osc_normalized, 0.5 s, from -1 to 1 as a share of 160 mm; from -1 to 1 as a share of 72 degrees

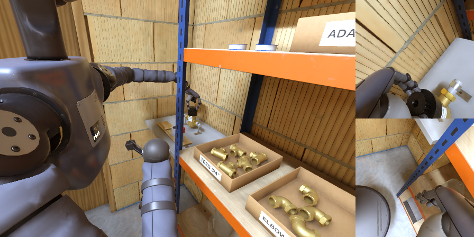R 258 1 902, -32 -21 -92, 55 75 -36, 96, tips 15 -12 123, 21 106 124, 4 106 125, -13 107 122, -28 104 102. L 529 592 1006, -1 0 -100, -100 -4 1, 36, tips 16 -20 125, 24 -71 126, 6 -71 125, -10 -43 56, -22 -42 51. Base. Camera 271 -409 1374, 14 91 -40, 99 -14 3

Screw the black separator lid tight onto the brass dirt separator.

[0.000, 0.000, 0.000, 0.000, 0.000, 0.000, -1.00, 0.000, 0.000, 0.000, 0.000, 0.000, 0.000, 0.000, 0.000, 0.000, 0.000, 0.000, 0.000, 0.000, 0.000, 0.000, -0.002, 0.003, 0.001, -0.004, 0.000, -0.626, 0.55, -0.010, -0.001, -0.005, 0.000, 0.000, 0.000, 0.000, 0.000, 0.000, 0.000, 0.000, 0.000, 0.000, 0.000, 0.000, 0.000, 0.000, 0.000]
